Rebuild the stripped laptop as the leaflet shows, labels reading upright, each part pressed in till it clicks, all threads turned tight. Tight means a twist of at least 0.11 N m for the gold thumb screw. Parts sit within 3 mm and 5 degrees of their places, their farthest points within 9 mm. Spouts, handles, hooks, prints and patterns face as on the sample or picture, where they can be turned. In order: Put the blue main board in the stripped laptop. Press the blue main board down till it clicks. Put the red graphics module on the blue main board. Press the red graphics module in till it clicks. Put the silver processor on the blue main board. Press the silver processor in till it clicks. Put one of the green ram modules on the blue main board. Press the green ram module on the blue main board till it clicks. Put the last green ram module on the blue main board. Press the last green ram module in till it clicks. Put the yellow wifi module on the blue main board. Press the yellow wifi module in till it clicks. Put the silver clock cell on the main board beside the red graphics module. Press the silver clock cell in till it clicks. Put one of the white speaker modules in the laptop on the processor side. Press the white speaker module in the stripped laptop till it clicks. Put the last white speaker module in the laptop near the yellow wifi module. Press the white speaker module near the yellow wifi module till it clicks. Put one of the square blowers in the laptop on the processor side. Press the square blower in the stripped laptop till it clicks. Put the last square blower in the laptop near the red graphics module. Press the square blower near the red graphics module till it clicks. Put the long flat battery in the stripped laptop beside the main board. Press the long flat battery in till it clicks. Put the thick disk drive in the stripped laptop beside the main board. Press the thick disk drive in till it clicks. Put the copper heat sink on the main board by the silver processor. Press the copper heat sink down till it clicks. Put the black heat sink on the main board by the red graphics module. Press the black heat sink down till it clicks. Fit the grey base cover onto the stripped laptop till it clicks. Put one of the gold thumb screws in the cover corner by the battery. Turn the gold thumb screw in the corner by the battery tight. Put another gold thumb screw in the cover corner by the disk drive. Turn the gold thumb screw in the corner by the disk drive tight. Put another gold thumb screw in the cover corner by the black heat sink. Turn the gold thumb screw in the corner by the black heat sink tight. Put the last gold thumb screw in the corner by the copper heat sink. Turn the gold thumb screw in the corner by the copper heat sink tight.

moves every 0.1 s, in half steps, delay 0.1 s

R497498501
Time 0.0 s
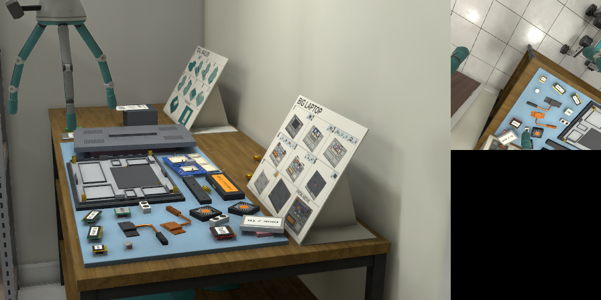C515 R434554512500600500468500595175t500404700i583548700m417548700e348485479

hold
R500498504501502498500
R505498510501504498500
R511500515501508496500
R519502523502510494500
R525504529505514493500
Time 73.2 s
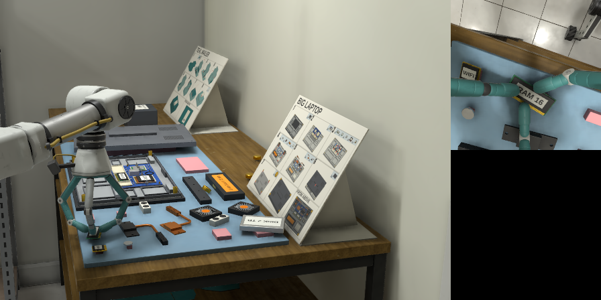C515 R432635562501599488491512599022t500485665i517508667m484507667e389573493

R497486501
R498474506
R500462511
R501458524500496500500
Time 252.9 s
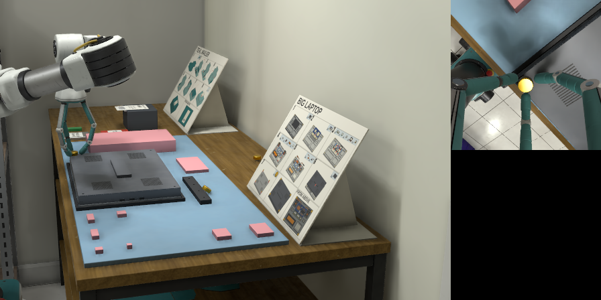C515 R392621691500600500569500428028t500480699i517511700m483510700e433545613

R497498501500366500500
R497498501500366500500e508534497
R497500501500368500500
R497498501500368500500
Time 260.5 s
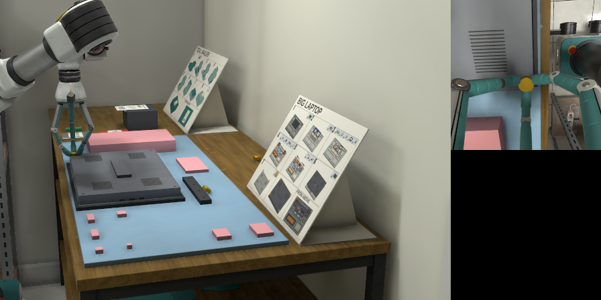C515 R392621691500600500404500528017t500485699i514508699m488507699e424526611

hold
R497498501500512500500t500511497i482492493m516488493
R497498501500526500500t500518494i475487489m523483489
R497496501500536500500t500519494i474487489m524483488
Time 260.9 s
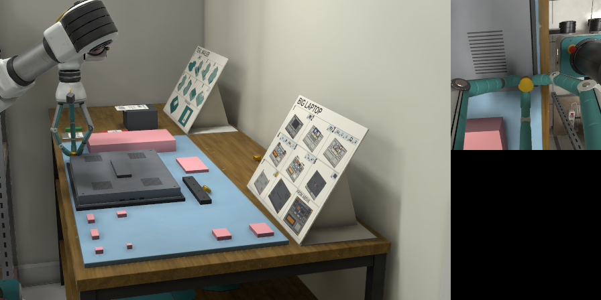C515 R392621691500600500405500531017t500485699i513508699m487507699e423526611

R497498501498538499500m525483488
R497498501498538499500i475486489m526485488
R497498501500538500500
R497498501500538500500e488488491
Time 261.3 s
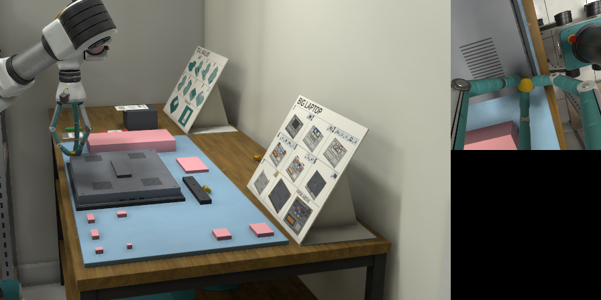C515 R392621691500600500416500554017t500485699i512508699m487506699e422523611

R497498501500538500500
R497496503500538500500
R497498501500536500500i475485489
R497498501500526500500
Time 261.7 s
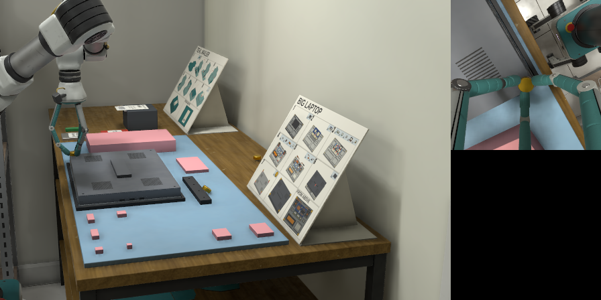C515 R392621691500600500429500570017t500485699i512508699m487505699e420521611

hold
hold
Rt500519493i476484489m527486488
hold
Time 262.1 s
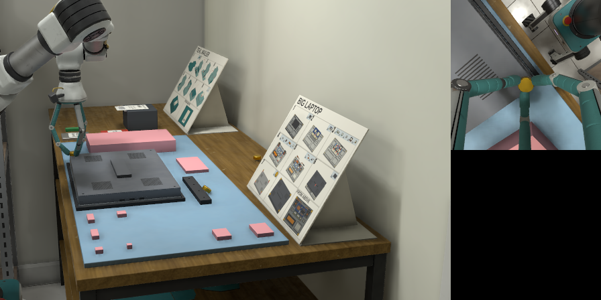C515 R392621691499600500437500578016t500485699i512508699m487506699e420520611

Rt500514495i482488492m520490491
R497496501500498500500t500505499i493496498m507496498
R497496501500492500500t500499500i500501500m499500500
R497496501500480500500t500499500i501501500m499500500
R497494501501460498500t500498500i501501500m499501500
R499494502501426498500t500498500i502501500m499501500
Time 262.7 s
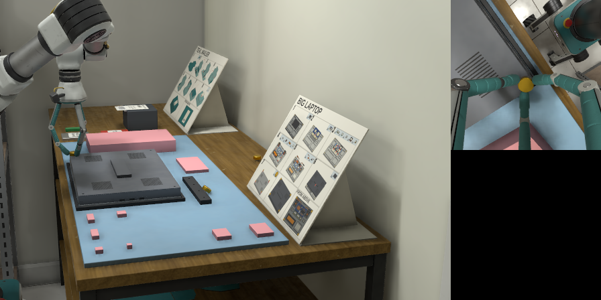C515 R392621690499600500431499573021t500483699i514510699m485506700e420521611

R497496501500396500500t500498500m498501500e520536493
R497498503500376500500
R497500503500370500500t500499500i502500500m498502500
R497498501501368498500t500499500m499502500e523546496
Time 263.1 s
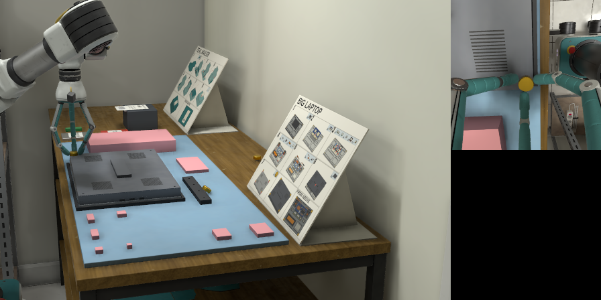C515 R392621691500600500400500507025t500481699i516510699m483508700e425528611

R497498501500366500500t500499500m500502500
R497498501500366500500i501500500e519540497
R497498501500366500500m500501500
R497498501501368498500
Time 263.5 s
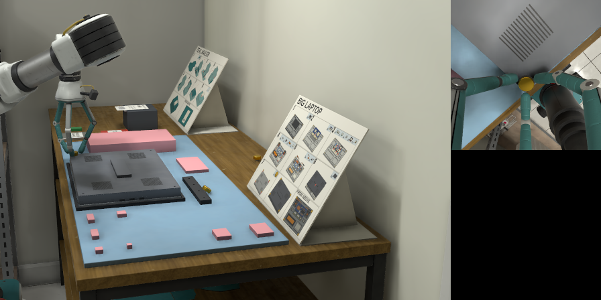C515 R392621691499600500421499438028t500480699i517510699m483510700e428533611

R497498501501368498500e517538496
R497500501501368498500
R497498501500366500500
R497498501500366500500e513540501
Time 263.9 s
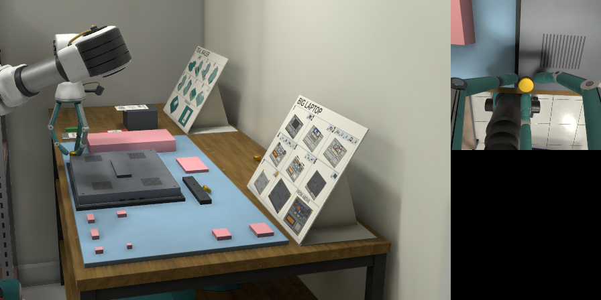C515 R392621691500600500493500400028t500480699i517510699m482510700e431540612

R499498502500368500500
R497498501500368500500
R497498501500368500500e512540498
R497498501500366500500
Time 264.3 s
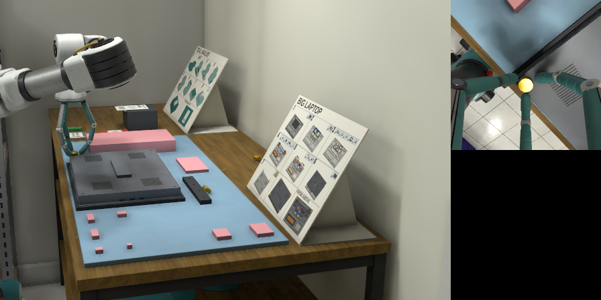C515 R392621691500600500569500427028t500480699i517510699m482510700e434547613

R497498503501366498500e508532501
R497498501501366498500
R497500501500368500500e507534498
R497500501500368500500
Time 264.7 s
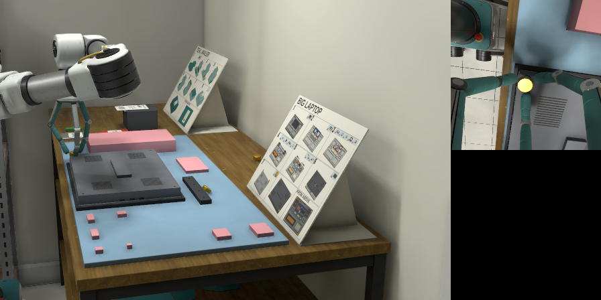C515 R392620691500600501600500503028t500480699i517510699m482510700e436552614

R497498501500368500500
R497498501500366500500e506536500
R497498501500366500500
R497500501500366500500
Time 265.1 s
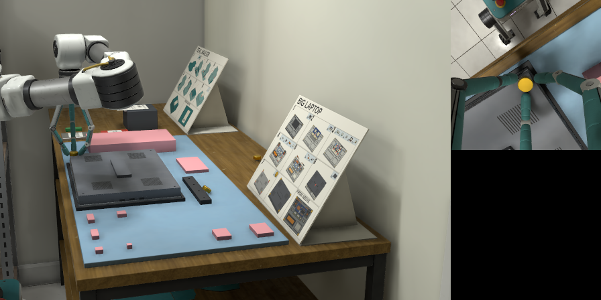C515 R392621691500600501565500576028t500480699i517510699m482510700e438559615

R497502501501370498500t500502500i498498500m503498500e503534503
R497502501499384497500t500504500i496497500m505497500
R497500501499404497500t500504500m505497500
R497498501500440500500t500504500i496498500m505497500
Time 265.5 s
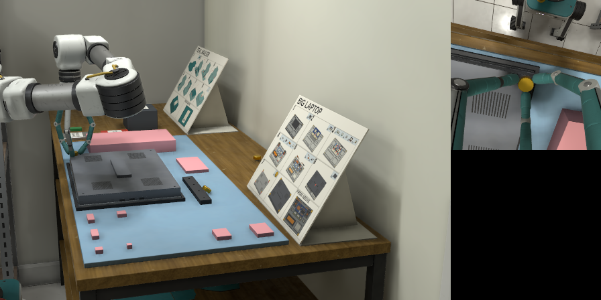C515 R392621690500600500494500600021t500483699i515508700m486508700e439564617

R497498501500472500500t500501500i499499500m502500500
Rt500504499i494496498m507499498
Rt500507498i490493496m512496496
Rt500507497
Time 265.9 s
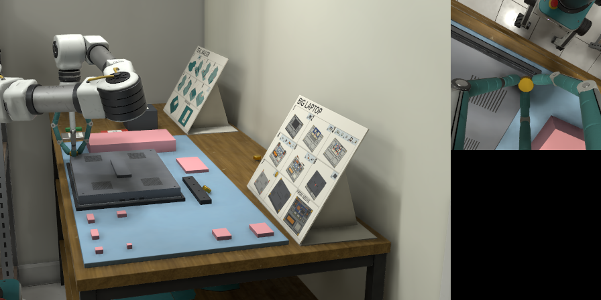C515 R392621691500600500475500597019t500484699i513509700m486506700e439566618

Rm511496496
Rt500506498i492493497
R497498503500504500500t500508498i490491496m513495495
R497498503500530500500t500509497i488490494m515494494
R497498503500558500500t500510497e495486485
R497498501500576500500i487492495
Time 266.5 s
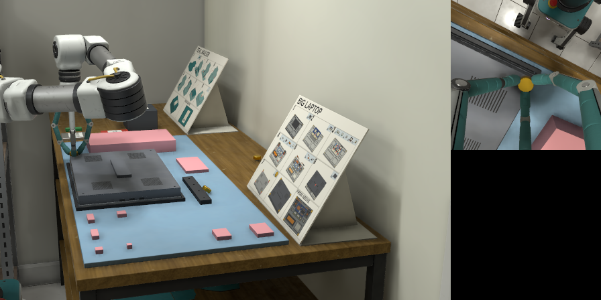C515 R392621691500600500485500599017t500484699i514507699m487506699e439565618

R497498501500582500500
R496498500500582500500
R495498502500582500500i485494495m512492495e494482483
R495498502500582500500
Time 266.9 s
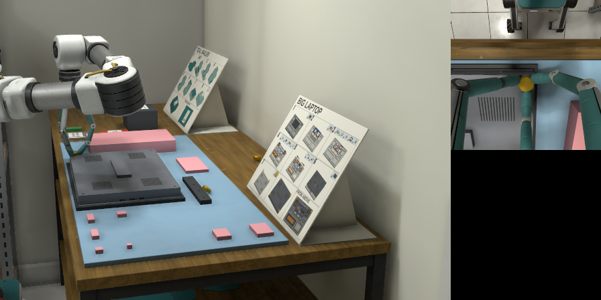C515 R393621690500600500529500596017t500485699i515506699m489508699e439563617

R497498503500580500500
R497498503500556500500
hold
hold
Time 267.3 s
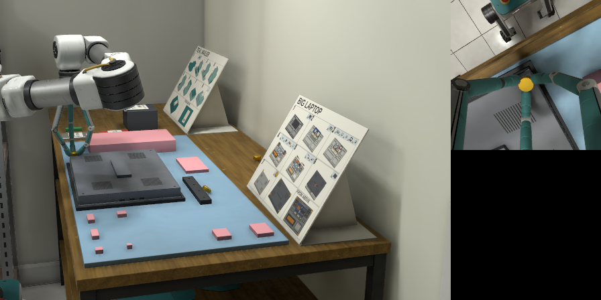C515 R393621690500600500569500572017t500485699i514507699m488507699e438559616

Ri485494495m512491495
hold
R497498503500504500500
R497498503500530500500
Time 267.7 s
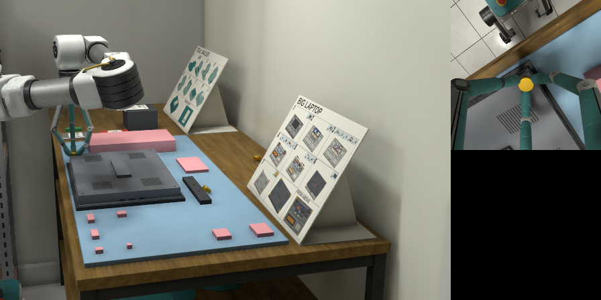C515 R393621690500600500572500570017t500485699i514507699m488507699e438559616

R497498503500558500500e493486484
R497498503500576500500i484495495m512491495
R497498503500580500500
R497498503500582500500
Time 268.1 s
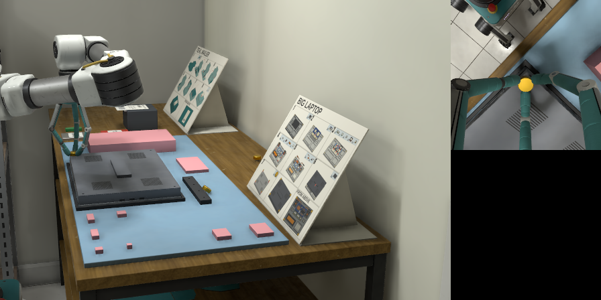C515 R393621690500600500589500546017t500485699i514507699m488506699e437557615

R497498503500582500500e491482484
R497498503500584500500i487493495
R497498503501580498500
R497498503500556500500
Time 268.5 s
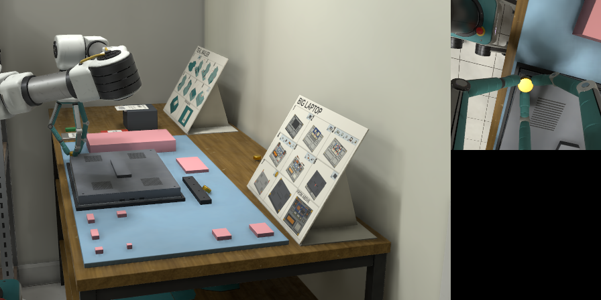C515 R392621690500600500600500497017t500485699i512508699m486506699e436553614

hold
R499498504
hold
hold
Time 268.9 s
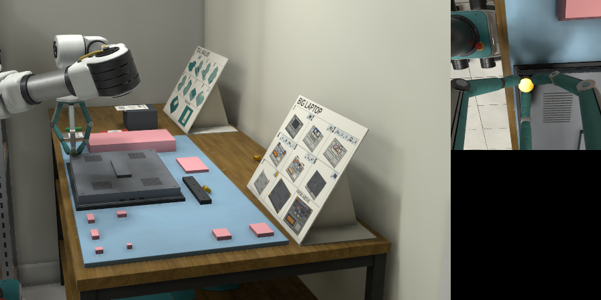C515 R392621690500600500596500473017t500485699i513507699m487507699e436552614

R499498504501530498500
R499498504501560498500e493488484
R499498504501578498500
R499498504500582500500i485495495m512489495
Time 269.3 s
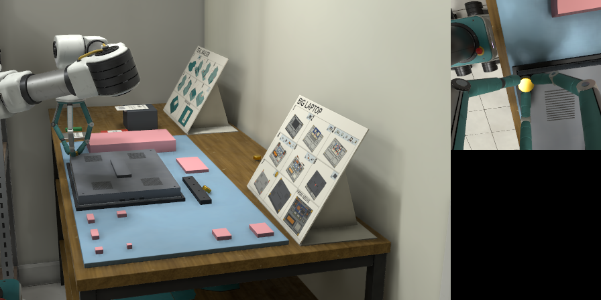C515 R392621690500600500588500452017t500485699i514506699m488508699e435549614

R499498504500582500500e491484484
R499498504500582500500i483498495m511487495
R499498504500584500500
R499498502500580500500i482500495m509483495
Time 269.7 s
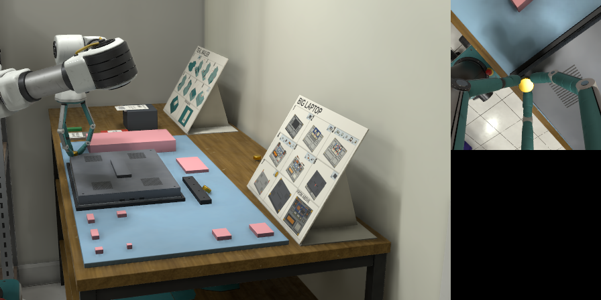C515 R392621690500600500558500419018t500485699i514505699m489510699e434546613

R497498501500556500500i482502495m508481494e491488486
R497498501500528500500i482505495
hold
hold
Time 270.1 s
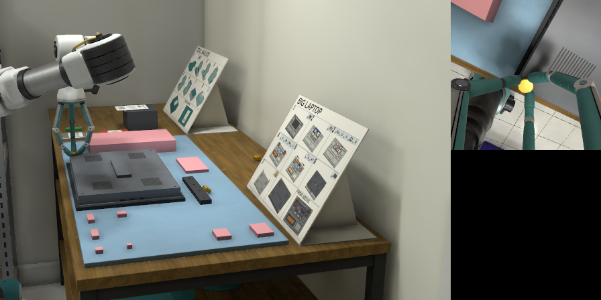C515 R393621691500600500525500403017t500486699i514502699m490512699e433544612

hold
Rt500504498i492502498m505491497
R496496500501494498500t500501500i500500501m501500500
R496496500501480498500t500499500i501501500m499500500
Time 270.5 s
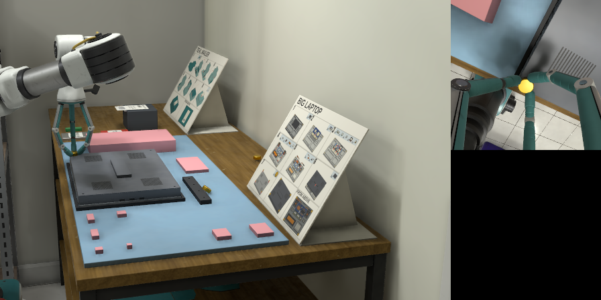C515 R392621691500600500525500403018t500485698i514502699m491513699e433544612

R497494501500466500500t500498500i501502500m498500500
R497498501500450500500t500498500i501502499m497500500
R499500502500440500500t500500501i495504499m499492499
R497500501498428499500t500505499i490500498m505489497e508522497
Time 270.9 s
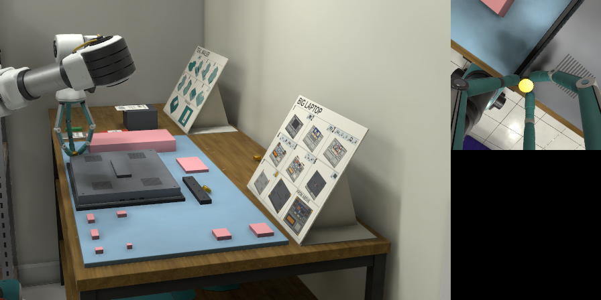C515 R392621691500600500547500412022t500483699i516503699m488514699e433545612

R497500501498426499500t500506498i489499498m507490497
R497498501500446500500t500504498i492498498m508494497
Rt500504499i493497498
R496498500i493495498m511496497
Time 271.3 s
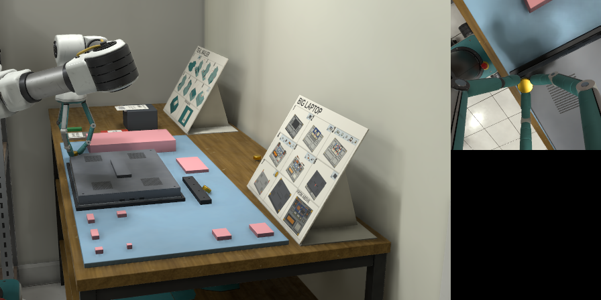C515 R393621691500600500577500436018t500484698i512507699m486508699e435548613

Ri494494498m511497497
Rt500505498i492493497m512497496
hold
Ri492492497m512497497
R497498501500502500500t500507498i489491495m515496495
R497498501500512500500t500514496i481486492m523491492
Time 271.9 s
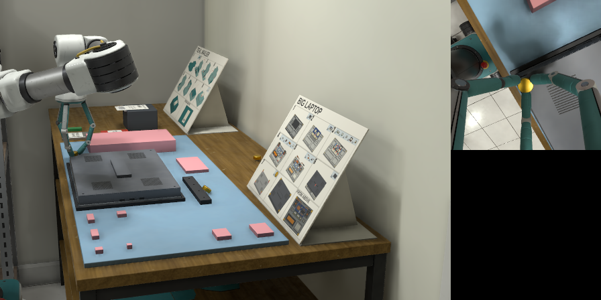C515 R392621691500600500578500437018t500485698i513506699m487509699e435549613

R497498503500526500500t500518494i476483488m528488488
R497498503498534499500i475484488
R499498504498538499500e495488490
R499498504500538500500i474486488m526486488
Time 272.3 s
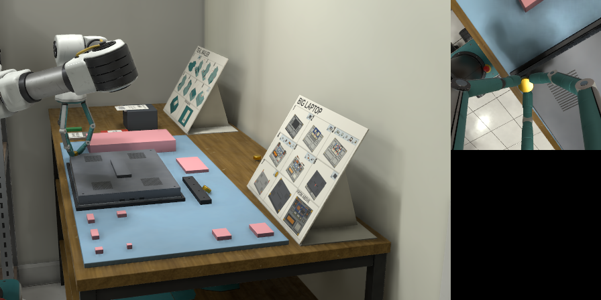C515 R392621691500600500569500427016t500486698i514504699m489510699e434548613

R499498502501538498500m525485488
R499498502501538498500
R499498502500536500500i472490488m522483489
R499498502500526500500
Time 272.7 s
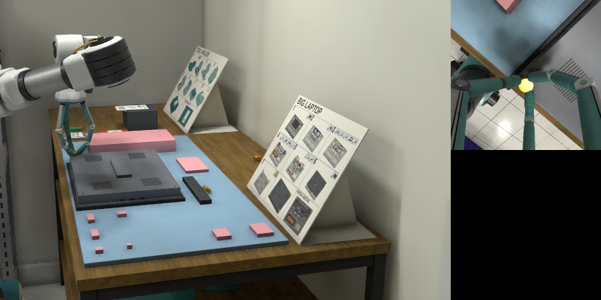C515 R392621691500600500550500413016t500486698i515501698m492512698e434545613

Ri470492488m519480490
hold
Ri469494488m518478490
hold
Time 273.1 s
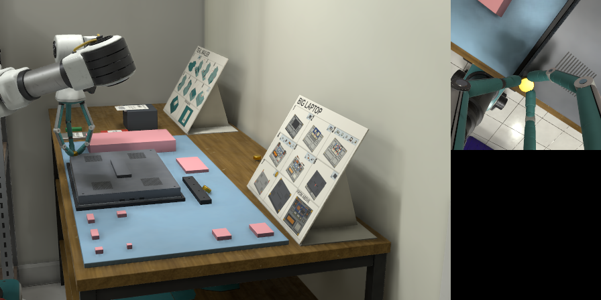C515 R392621690500600500539500408016t500486698i515501698m493512698e433545613

Rt500513496i478493492m515486493
R500498504500498500500t500504499i492498498m505494498
R500496504500496500500t500499500i501500500m499500500
R501494503t500499500m499500500
R499490502t500498500i502501500m499500500
Rt500498500i502501500m499500499
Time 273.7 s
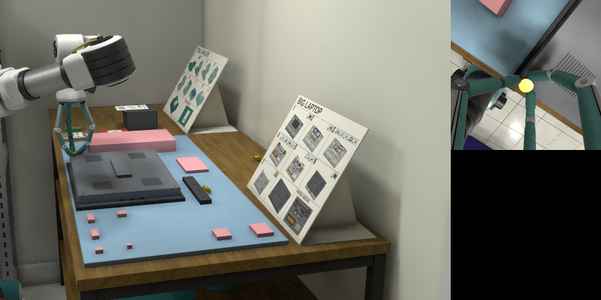C515 R392621691500600500541500409020t500484698i516501699m490514699e433545613

Rt500494500i505504500m494502499
Ri504507500m492500500
Rt500496501i502507501m492499501
Ri500506501m495497501
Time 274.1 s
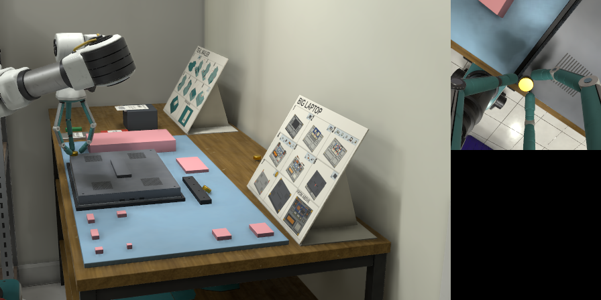C515 R392620691500600500541500409030t500479698i520505699m485515698e433545613

R497496501t500501501i498503501m499497501
R497486501t500505499i491497498m507494498
R503476499t500501500i498500500m501499500
R519468490501508498500
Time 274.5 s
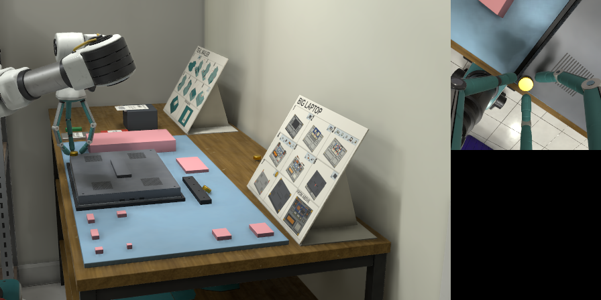C515 R392619691500600500541500409028t500479699i518510699m483511699e433545612

R541466477500520496500
R570474463498540493500e468502427
R589486453497560490500m499500500e465510420
R604494448494576489500i501500500e465508426
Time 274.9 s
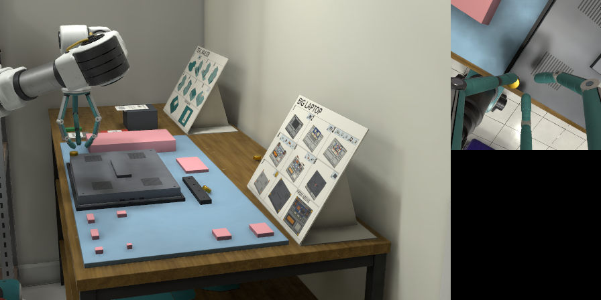C515 R399614687502600500530499405029t500479699i518510700m482511699e430544605

R610498444492586488500
R612498445490592487500
R612498445488592487500
R614498446485592488500
